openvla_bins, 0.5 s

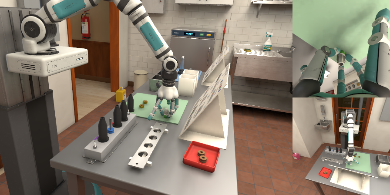R 98 80 1080, -4 93 36, 87 21 -44, 22, tips 0 -18 148, 109 -35 132, 11 15 147, -12 17 147, -108 -35 133. Base. Camera 1348, 4 -93 -36

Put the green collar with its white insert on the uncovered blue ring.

122 117 117 128 128 128 9 128 131 126 123 130 133 127 127 126 129 127 127 132 129 132 128 128 128
